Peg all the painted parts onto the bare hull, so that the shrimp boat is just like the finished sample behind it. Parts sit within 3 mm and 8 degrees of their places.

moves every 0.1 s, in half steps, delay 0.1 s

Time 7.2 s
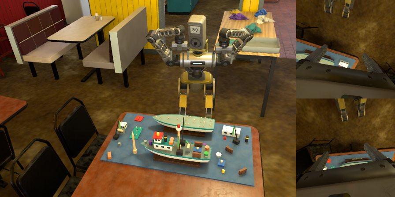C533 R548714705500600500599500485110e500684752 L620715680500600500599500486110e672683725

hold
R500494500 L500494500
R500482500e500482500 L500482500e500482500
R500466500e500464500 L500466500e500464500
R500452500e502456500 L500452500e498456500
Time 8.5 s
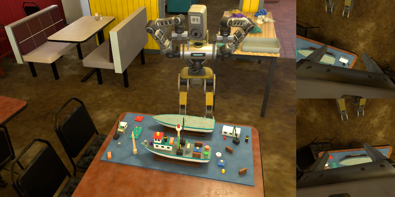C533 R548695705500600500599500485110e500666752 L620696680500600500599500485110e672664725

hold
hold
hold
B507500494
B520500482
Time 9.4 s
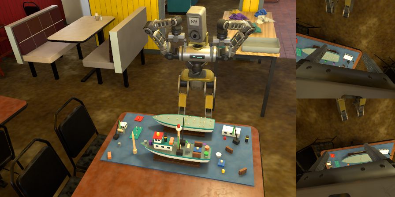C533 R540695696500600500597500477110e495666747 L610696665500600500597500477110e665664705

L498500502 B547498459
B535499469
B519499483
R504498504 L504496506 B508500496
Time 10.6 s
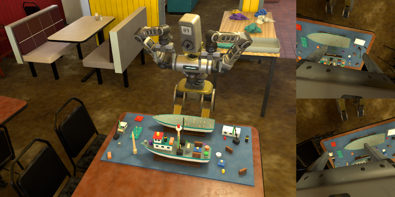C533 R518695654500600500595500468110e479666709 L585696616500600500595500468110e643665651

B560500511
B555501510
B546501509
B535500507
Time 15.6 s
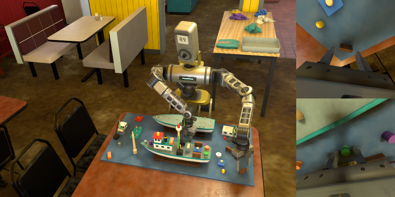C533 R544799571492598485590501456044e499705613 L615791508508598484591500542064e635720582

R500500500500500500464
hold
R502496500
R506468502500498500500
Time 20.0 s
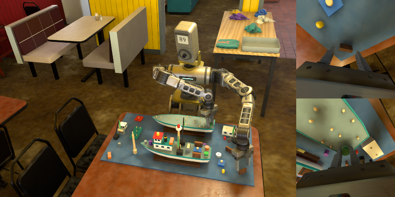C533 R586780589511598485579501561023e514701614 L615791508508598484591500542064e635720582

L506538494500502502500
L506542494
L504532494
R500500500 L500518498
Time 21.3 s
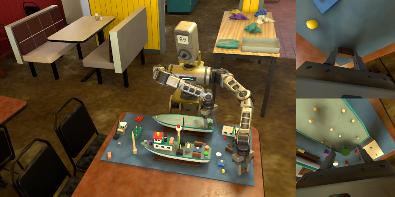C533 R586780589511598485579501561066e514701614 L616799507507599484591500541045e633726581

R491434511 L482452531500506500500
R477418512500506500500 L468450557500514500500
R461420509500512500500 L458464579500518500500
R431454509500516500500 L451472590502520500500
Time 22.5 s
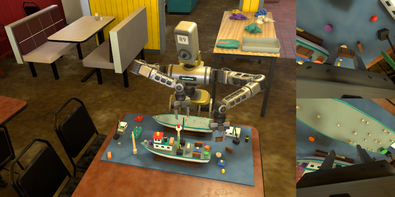C533 R541766596506598483594500534066e474688629 L591780553500599483600500502045e653708593

R391516512500524502500e422512558 L449474592500524500500
R391516512500524502500e427518562 L449474592502522500500
R391514512502524502500e429522568 L451476590502522500500
R391514512502524500500e433526571 L452482584502518500500
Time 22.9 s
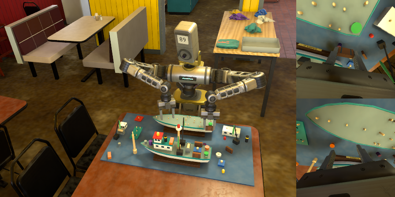C533 R518770599503598482599500517066e457691643 L580774573497598483599500484045e651703594

R391514512500524500500e438534575 L460494575502516500500
R390514510500524502500e438552577 L473512546
R391514512500522502500e446562576 L489528519500504502500
R391514512500522500500e454564580 L498522502
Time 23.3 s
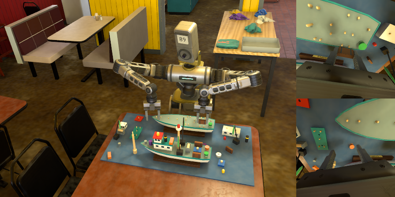C533 R491773603500598482600500497066e443699659 L572774588496599484596500473045e644699591

R391514512500522500500e466556577 L500508500500500500500
R391514512500522502500e475556570
R390514510500522502500e483550564
R391516512502520500500
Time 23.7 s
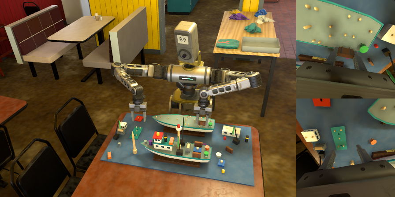C533 R470776605497598482599500483066e434713676 L572776588495599484596500473045e643700590

R391518512500518500500
R394528510500518502500
R404538505500516502500
R436550499500510500500
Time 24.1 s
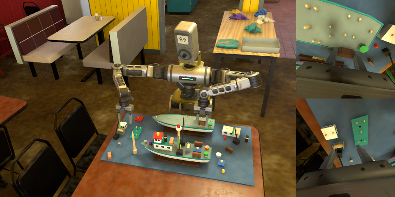C533 R444781608495598484595500468066e433721687 L572776588495599484596500473045e643700590

R469552494500506500500
R490534495500502502500
hold
hold
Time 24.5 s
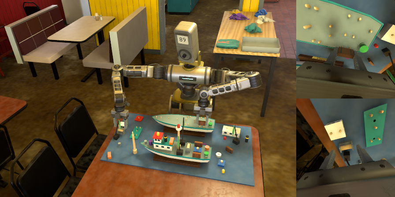C533 R437790608494599484593500464066e433722687 L572776588495599484596500473045e643700590

hold
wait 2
L500500498
hold
L500504498
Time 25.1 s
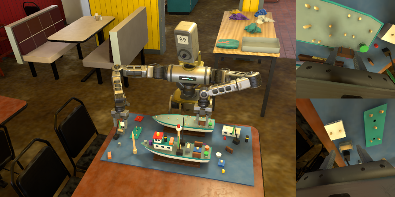C533 R437790608494599484593500464066e433723687 L572776588495599484596500472045e643700590

L500510500
L500512500
L500512500
L500512500
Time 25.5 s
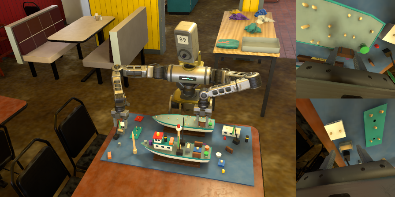C533 R437790608494598484593500464066e433723687 L572778588495599484596500473045e643701590

L500512500
L500510500
hold
hold
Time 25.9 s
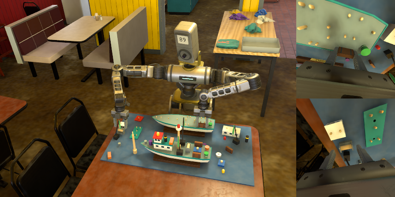C533 R437790608494598484593500464066e433722687 L572780588495599484596500473045e642702589

R500528494 L500502500500500500510
R501554490
R499554492 L500500500
R498536494
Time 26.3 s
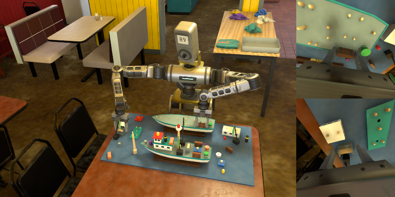C533 R437797606494599484593500464066e433723685 L572780588495599484596500473055e642703589

R500518496
hold
hold
hold
R500500500500500500460
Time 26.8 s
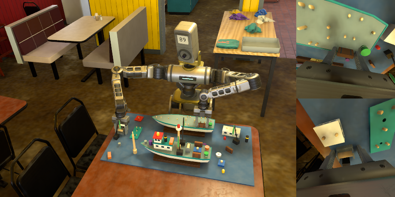C533 R437801606494599484593500464066e433723682 L572780588495599484596500472055e642702589

R500500500500500500460
R500500500500500500460
R500500500500500500490
R506482502500502500490 L500482502
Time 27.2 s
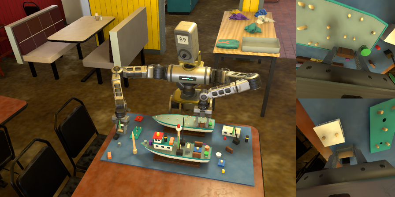C533 R437801606494598484593500464047e433723683 L572780588495599484596500473055e642702589

R516450501500506500490 L503448508
R540432499498512500500 L505426512502494500500e514462523
R570436499500520500500 L507422510506482498500
R590448497500528500500 L518442505510472497500
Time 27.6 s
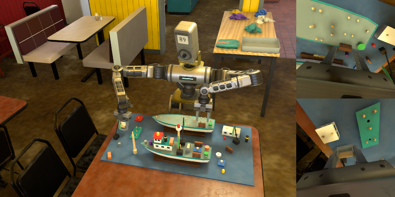C533 R441792606493598484591500460047e433722684 L572771589496599484597500474055e644698592

R598458496502532500500 L540474503512466499500
R602462498502534500500 L554500502514464499500
R604464498500536498500 L554514502514466499500
R602468500500538498500e521458430 L550518500512466501500
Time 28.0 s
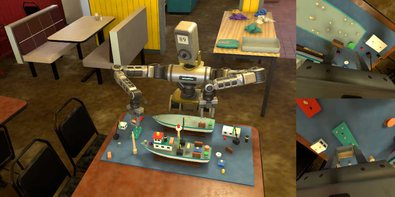C533 R465781605488598487578501438047e434717675 L581764590500600493600500501055e651697596

R600470500500538500500 L548518500512466501500
R600472498500538500500 L546518500512466501500
R598476498500540498500 L544518501512464503500e542524529
R598480498500540498500 L544518503510464503500
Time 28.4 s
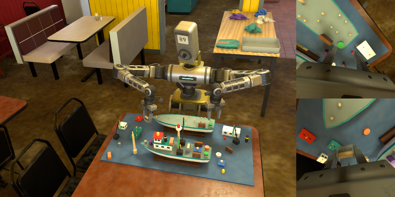C533 R487774605485598490558500418047e440708658 L592768590499600503596500526055e661703601

R598482498500538498500 L544516501510466505500
R600486498500538498500e568466423 L542518501510466505500
R600490498500538500500e577468426 L542518501510466505500
R602492500500538500500e583476429 L542518501510466505500
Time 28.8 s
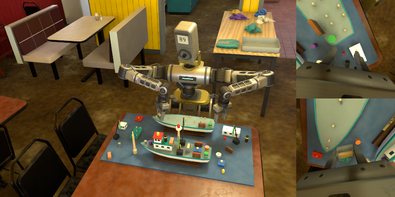C533 R508771604483598495532500405047e452701641 L601771590494599510586500551055e671710609

R606496500500538498500e587484435 L542516499511466507500
R606500498500538498500e594486441 L542516499509466507500
R608502498500538498500 L544518499509466507500
R608502500500536500500 L546518498507466510500
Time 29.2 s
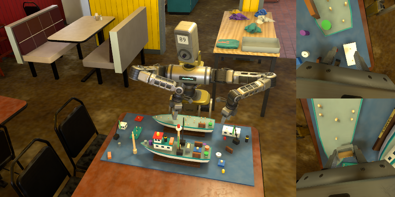C533 R531770604482598500504501400047e472696626 L610775590485598515570500571055e679718618

R610502499498534500500 L548520496507464510500
R606506500498530500500 L550520498507464510500
R598512498500526498500 L552524498507466510500
R574522498500520498500 L540532499505472510500
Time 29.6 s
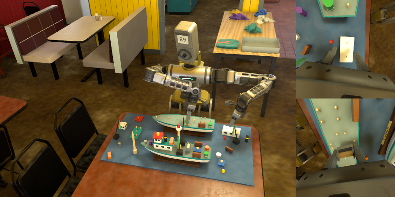C533 R554771603482598504480500402047e494697617 L621780590474595515549500587055e685729631

R538532499 L518544501502480506500
R510530499500504498500 L504538504502488502500
L500518502
R498504500 L500504500
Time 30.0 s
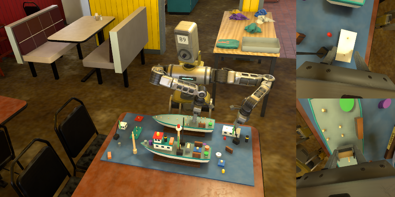C533 R562777603484599505472500404047e504701614 L625787590468594513537499593055e687734639

R498500500
hold
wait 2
R500500498
R498500498498498502500
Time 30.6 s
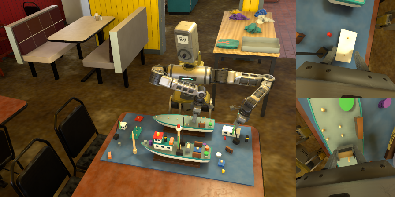C533 R562777603484599505473500404047e503701614 L625787590469594513537500593055e687734639

R498506498
R500510500500500500500
R500512500
R500510500
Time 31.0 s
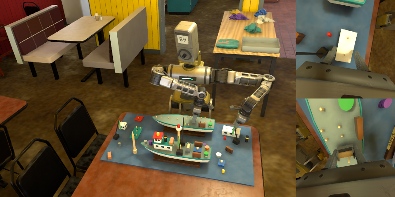C533 R562778603483598504473500404047e504701614 L625787590469594513537500593055e687734639

R500510500
R500512500
R500512500
hold
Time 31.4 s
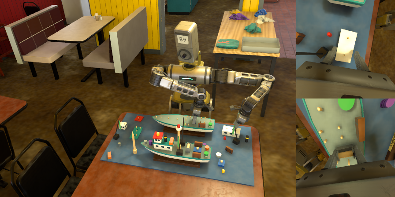C533 R562781603483599505473500404047e504703614 L625787590469594513537500593055e687734639

hold
R500502500500500500515 L488530505500500500519
L479558508e501482486
L481556508500500502500e499480482
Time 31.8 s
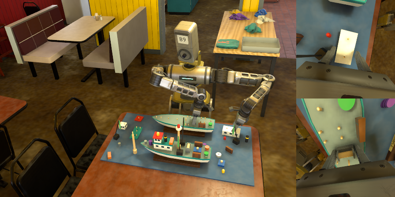C533 R562781603483599505473500404062e504703613 L623792591469594513537499593073e687734639

L486536505
L494518502
hold
hold
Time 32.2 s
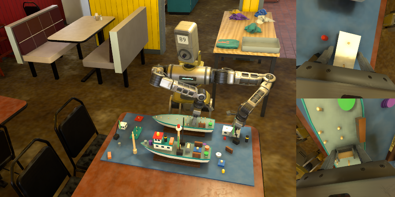C533 R562781603483599505473500404062e504703613 L621799591468594513537500593074e686731636

hold
R500500500500500500514 L500500500500500500460
L500500500500500500460
L500500500500500500460
hold
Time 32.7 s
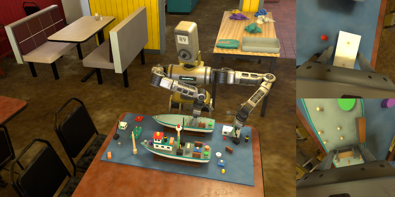C533 R562781603483599505473500404076e504703613 L621799591468594513537500593074e686731636

hold
L500500500500500500460
L500500500500500500490
L500500500500500500490
R498482498 L500480500500500500490
R492450497500498500500 L500446500
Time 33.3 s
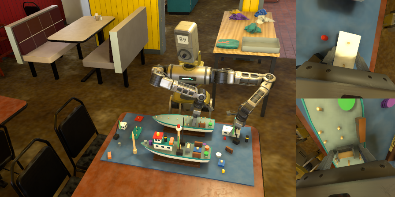C533 R562781603483599505473500404076e504703613 L621799591468594513537500593056e686731636

R470432496500488498500e463460519 L494416500
R436440499500474498500 L488400501
R416460498500466496500 L476398504
R410476499500464496500 L457404509500498500500
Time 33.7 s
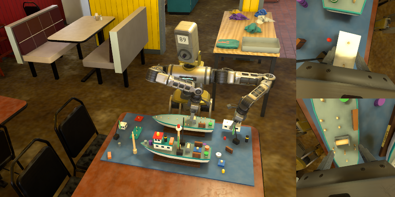C533 R555770602484599503482500402076e496696617 L620783591468594512537500593056e687731637

R410486499500464496500 L435422515
R414494499500464498500 L417442518
R418498498502464498500 L405462519500498500500
R422502500502462496500 L399480522502496502500e458446421
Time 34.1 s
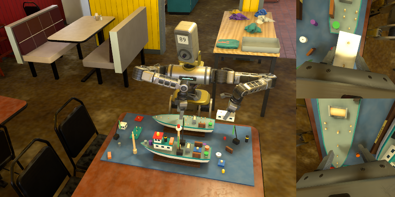C533 R537766602487599499506499400076e475696624 L609767594468594512536500593056e684725627

R422504502502462496500 L395492522502496502500
R424508502502464498500 L393498522500496502500
R426510500502464498500e438520551 L393504522
R426512500502462498500e444520552 L395504522500496502500
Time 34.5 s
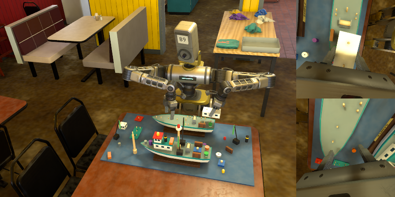C533 R518767602491599496537500407076e458701634 L585763600468594512533500594056e673714609

R426514500502462498500 L393502522
R426516502504464498500 L393500520500496502500e391454436
R426520502504464498500 L393502520500496502500e386454449
R426522502504462498500 L393502520500496502500
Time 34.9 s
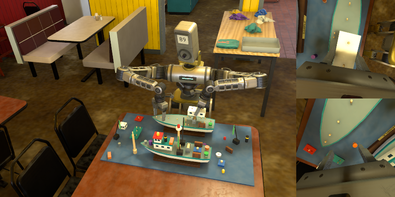C533 R502770603494600496561500421076e446706646 L562764605468594511531499595056e651703593

R426524500504462498500 L393504520498496502500
R424528500504464498500 L393504520
R422530502502464498500 L399516518500498502500
R418532502502462498500 L413532515500498502500
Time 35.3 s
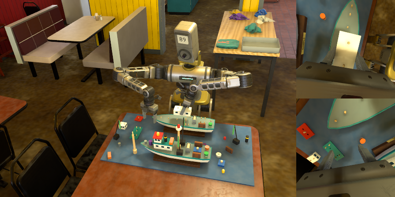C533 R486775603498600497580500440076e439713658 L539765610467594510529500596056e625697586

R418540500504462500500 L439542511
R418552500504464500500e489520533 L470542502e460510497
R436560501502470500500 L492532497
R464560501502484500500 L500514496
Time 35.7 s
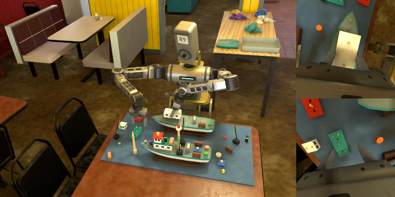C533 R470783604499600499592500461076e435719667 L526771613467594510528499596056e609699585

R486546501500494500500 L502504500
R498522500
hold
hold
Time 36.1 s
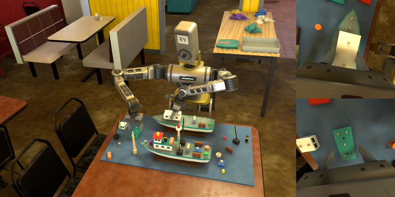C533 R463794604500600500596500471076e434722668 L526775613467594510528500596056e609700584

hold
hold
L500498498500498500500
L502502498
L502504498
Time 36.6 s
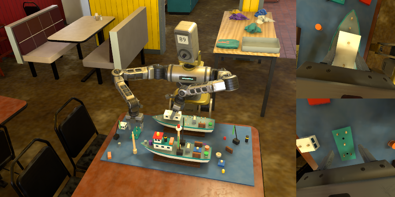C533 R463794604500600500596500471076e434722668 L526775613467594510528500596056e609700585

L500508500
L500510500
L500512502
L500510502
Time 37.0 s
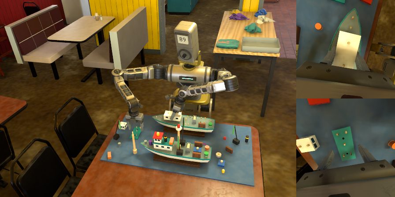C533 R463794604500600500596500471076e434722668 L526776613466594510527500596056e608700584

L502516500500500498500
L502520500
L500500500
hold
L500500500500500500500
